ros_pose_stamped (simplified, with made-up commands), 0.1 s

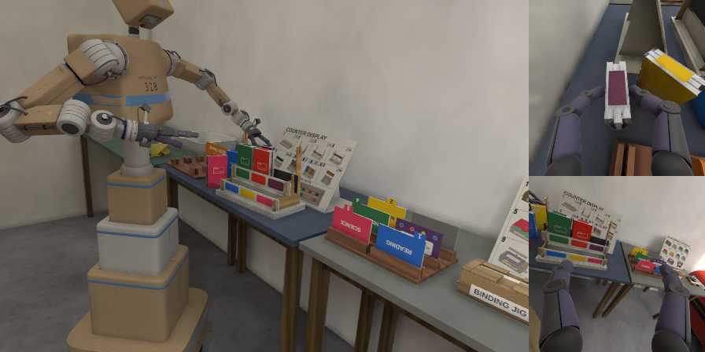R 306 -306 287, 81 55 -20, 58 -74 35, 126, tips 0 -74 146, 0 74 147. L 471 448 117, 68 -46 -57, -56 -83 0, 33, tips 0 25 146, 0 -25 146. Base. Camera 668 -1398 506, -10 96 -28, 99 12 5
right_pose: {position: {x: 0.3056, y: -0.3056, z: 0.2875}, orientation: {x: -0.686, y: -0.356, z: -0.630, w: 0.071}}
right_gripper: {position: 0.1261}
right_thumb: {thumb_x: 0.0000, thumb_y: -0.0744, thumb_z: 0.1461}
right_index: {index_x: 0.0000, index_y: 0.0737, index_z: 0.1467}
left_pose: {position: {x: 0.4712, y: 0.4484, z: 0.1166}, orientation: {x: 0.847, y: -0.263, z: 0.441, w: 0.135}}
left_gripper: {position: 0.0335}
left_thumb: {thumb_x: 0.0000, thumb_y: 0.0249, thumb_z: 0.1462}
left_index: {index_x: 0.0000, index_y: -0.0252, index_z: 0.1465}
base: {forward: 0.0000, left: 0.0000, turn_left: 0.000}

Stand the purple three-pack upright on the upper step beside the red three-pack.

right_pose: {position: {x: 0.3057, y: -0.3054, z: 0.2875}, orientation: {x: -0.687, y: -0.356, z: -0.630, w: 0.072}}
right_index: {index_x: 0.0000, index_y: 0.0736, index_z: 0.1468}
left_pose: {position: {x: 0.4715, y: 0.4486, z: 0.1164}, orientation: {x: 0.847, y: -0.263, z: 0.441, w: 0.135}}
left_gripper: {position: 0.0141}
left_thumb: {thumb_x: 0.0000, thumb_y: 0.0195, thumb_z: 0.1462}
left_index: {index_x: 0.0000, index_y: -0.0202, index_z: 0.1465}
base: {forward: 0.0000, left: 0.0001, turn_left: 0.000}
